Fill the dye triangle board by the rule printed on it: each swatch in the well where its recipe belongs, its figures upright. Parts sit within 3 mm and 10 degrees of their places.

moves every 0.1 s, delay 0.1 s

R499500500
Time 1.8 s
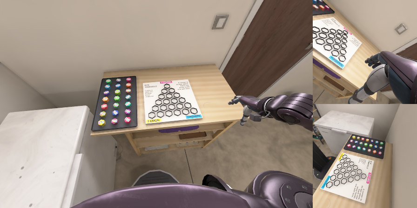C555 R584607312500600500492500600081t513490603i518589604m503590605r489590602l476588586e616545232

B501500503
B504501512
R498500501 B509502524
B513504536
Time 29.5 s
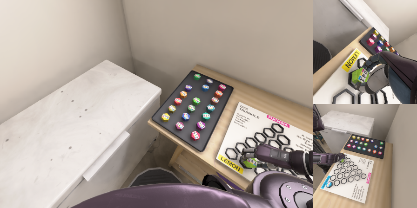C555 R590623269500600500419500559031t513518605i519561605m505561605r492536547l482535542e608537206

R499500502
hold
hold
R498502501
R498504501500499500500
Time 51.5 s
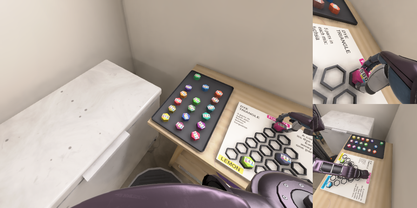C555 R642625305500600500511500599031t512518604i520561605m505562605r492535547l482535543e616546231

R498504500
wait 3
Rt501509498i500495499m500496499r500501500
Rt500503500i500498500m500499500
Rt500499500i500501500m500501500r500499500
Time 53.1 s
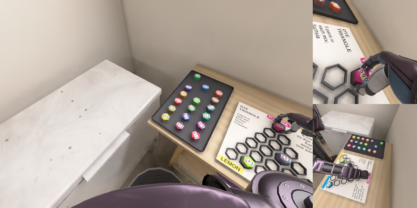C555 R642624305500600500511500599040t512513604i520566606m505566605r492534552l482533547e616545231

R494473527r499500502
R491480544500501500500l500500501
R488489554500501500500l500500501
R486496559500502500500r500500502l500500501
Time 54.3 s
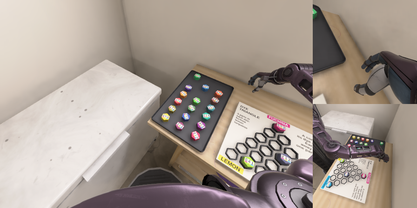C555 R623615361499600499517501598040t513513604i520566606m505565605r492534555l482533550e607563275

R455499541501501499500e476504538
R452499537501502500500
R450498533501502500500
R447499528
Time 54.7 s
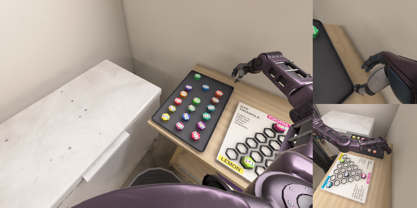C555 R606615377499600500519500598040t513513604i520566606m505565605r492534555l482533550e598564289

R445499526500501499500
R443500523500502499500
R444501521
R446504518501501500500
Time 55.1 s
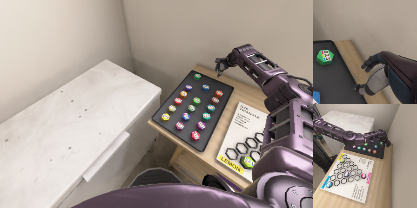C555 R585615387500600500521500598040t513513604i520566606m505565605r492534555l482533550e587566299

R450508516501501500500
R462513511
R476515506500501500500
R490510502
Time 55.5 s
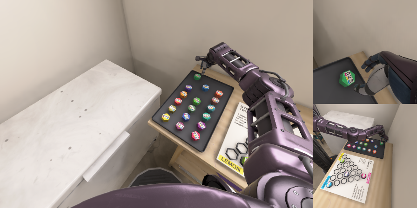C555 R568619393500600500522500597040t513513604i520566606m505565605r492534555l482533550e577569305

hold
hold
hold
hold
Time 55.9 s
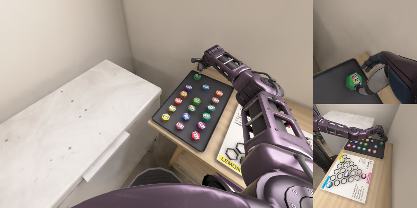C555 R566621394500600500523500597040t513513604i520566606m505565605r492534555l482533550e576569305

hold
R500499497e503496500
hold
hold
hold
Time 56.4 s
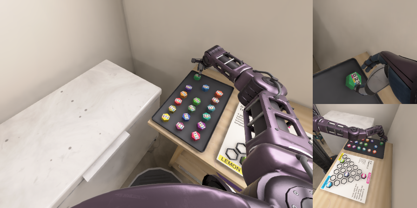C555 R566621393500600500523500597040t513513604i520566606m505565605r492534555l482533550e577568305

hold
R498504498
R498510498500501500500
R499515499
R499515499
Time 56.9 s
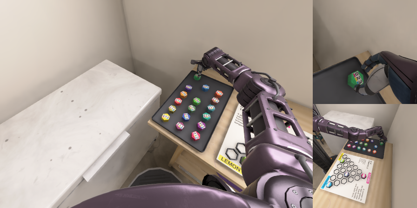C555 R566625393500600500524500597040t513513604i520566606m505565605r492534555l482533550e576570305

R499512499
R499508499
R499504499
hold
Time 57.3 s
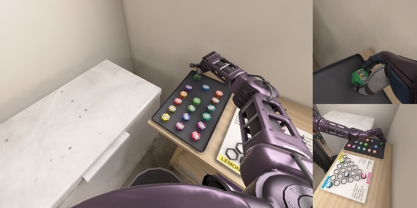C555 R566629393500600500524500597040t513513604i520566606m505565605r492534555l482533550e574572305

hold
hold
Rt500511500i500489500m501489500
Rt500504500i500497500m500498500
Rt500503500i500496500m500497500
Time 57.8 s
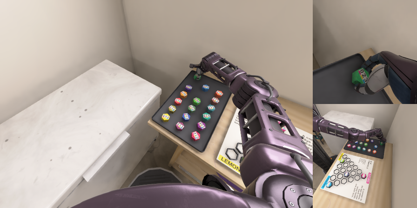C555 R566629393500600500524500597033t513516605i520561606m505561606r492534555l482533550e574572305

Rt500505499i500497499
Rt501510498i499494499m500495499r500500498l500500498
Rt501515497i499492498m500493498
R500494499r500500497
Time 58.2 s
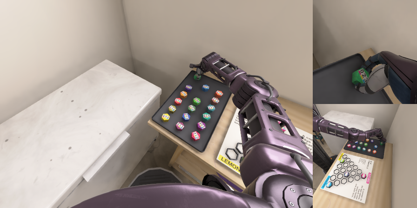C555 R566629393500600500524500597031t513517604i520561606m505561605r492534554l482533549e574572305

R499485499i499491498m500493498l501500498
R504475494500499500500t501514497i499492499r500500498
R512469486500497500500r500500498l501500498
R525472475500494500500
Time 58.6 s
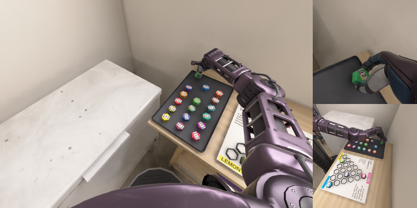C555 R568621391500600500522500597031t513517604i520560606m505561605r492534552l483533547e580568303

R534481465500491500500r500500498l500500498
R538490458500490500500
R538496455500489500500r500500498l500500498
R536498452500489500500
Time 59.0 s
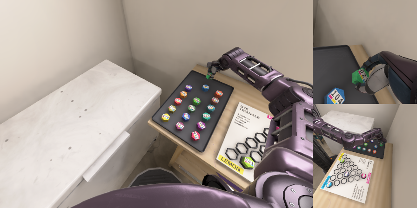C555 R582616377501600501510499600031t513517604i520560606m505561605r492533550l482533545e598566288

R534499449499489501500
R528499446499489501500r500501499l500501499
R521499444499489500500
R513500442500489500500
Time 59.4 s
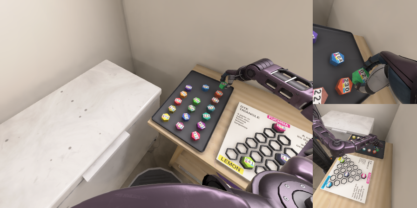C555 R594616357500600500495500600031t513517604i520560606m505561605r492534548l482534543e610561269

R505500440499488500500
R496500440499489501500r500501499l500501500
R489499441499489501500
R483500442500489501500e507478456
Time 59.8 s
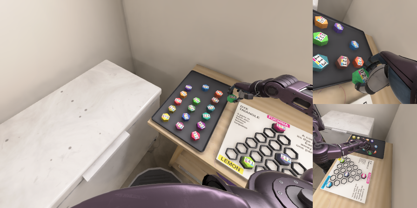C555 R594616334500600501481500598031t513517604i520560606m505561605r492535548l482535543e616552249

R478500443499489500500
R475500446499489501500r499501499
R474501449499489501500
R476501457499491501500
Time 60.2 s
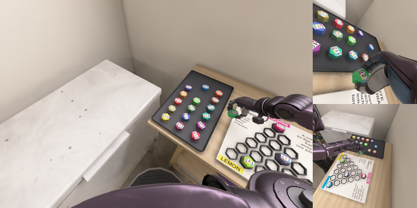C555 R585615313500600501466499594031t513517604i520560606m505561605r491536547l482535543e617544235

R481501468499493500500
R487501480
R493501491500498500500
hold
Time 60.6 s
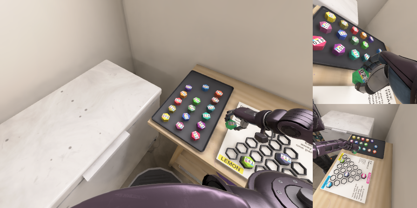C555 R580616303500600500461500592031t513517604i520560606m505561605r491536547l482535543e616541229

hold
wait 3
R498501501
hold
hold
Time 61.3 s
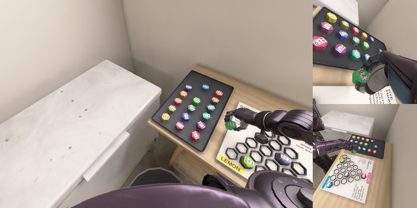C555 R580616303500600500460500592031t513517604i520560606m505561605r491536547l482535543e616541229

R499500501
hold
hold
B500500493
B500500480
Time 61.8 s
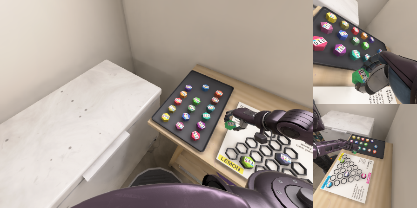C555 R580616304500600500460500592031t513517604i520560606m505561605r491536547l482535543e616541230

B500500464
B500500451
B500500439
B500500431
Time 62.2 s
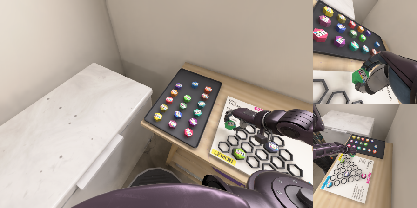C555 R580616304500600500460500592031t513517604i520560606m505561605r491536547l482535543e616541230

B500499427
B500499426
B500500427
B500500432
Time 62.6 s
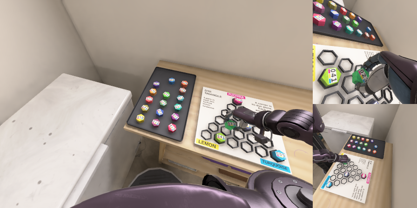C555 R580616304500600500460500592031t513517604i520560606m505561605r491536547l482535543e616541230

B500500439
B500500450
B499500464
B500499479
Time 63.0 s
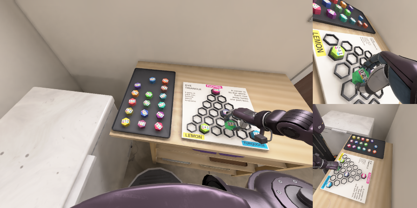C555 R580616304500600500460500592031t513517604i520560606m505561605r491536547l482535543e616541230

hold
R499500501
hold
hold
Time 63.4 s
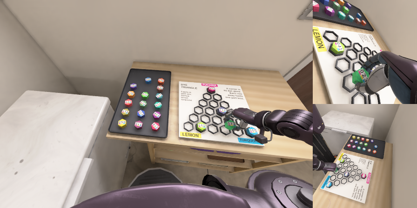C555 R580616303500600500460500592031t513517604i520560606m505561605r491536547l482535543e616541229

hold
hold
hold
R500505498
R501510497
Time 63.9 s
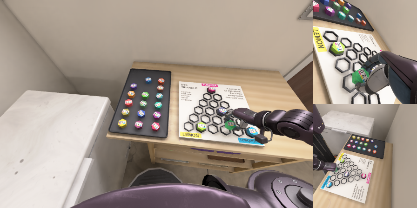C555 R580616303500600500460500592031t513517604i520560606m505561605r491536547l482535543e616541230

R501515497499501500500
R500515499
R499510500
hold
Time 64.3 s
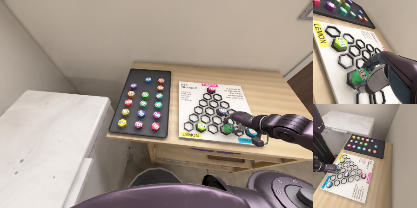C555 R581622302500600499461500592031t513517604i520560606m505561605r491536547l482535543e616543231

hold
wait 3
R500500500
hold
hold
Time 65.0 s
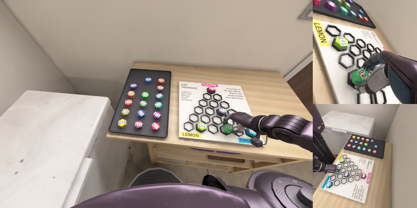C555 R581622302500600500461500592031t513517604i520560606m505561605r491536547l482535543e616543231

hold
R497503502
R496506503500499500500
R496507502
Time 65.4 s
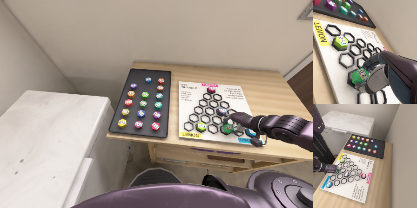C555 R580623303500600500461500592031t513517604i520560606m505561605r491536547l482535543e616544232

R498507500
R498507500
R499507500
R499505500
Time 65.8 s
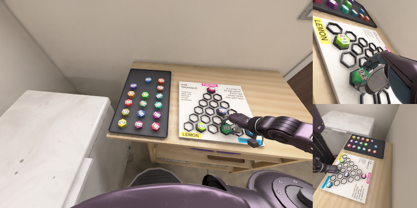C555 R580626303500600500460500592031t513517604i520560606m505561605r491536547l482535543e617545234

hold
hold
Rt501511498i500494499m499495499
Rt500504500i500498500m500498500
Rt500499500i500501500m500501500
